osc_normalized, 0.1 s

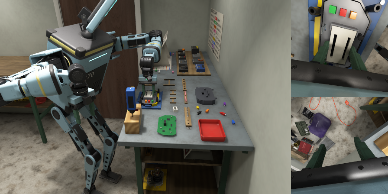R 352 -376 144, 1 0 -100, 17 99 0, 70. L 422 126 48, 1 0 -100, -94 -34 0, 49. Base. Camera 988 -999 650, -42 79 -44, 89 44 -4

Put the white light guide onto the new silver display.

[0.000, 0.000, 0.000, 0.000, 0.000, 0.000, -0.27, 0.000, 0.000, -0.014, 0.000, 0.000, 0.000, 0.30, 0.000, 0.000, 0.000]
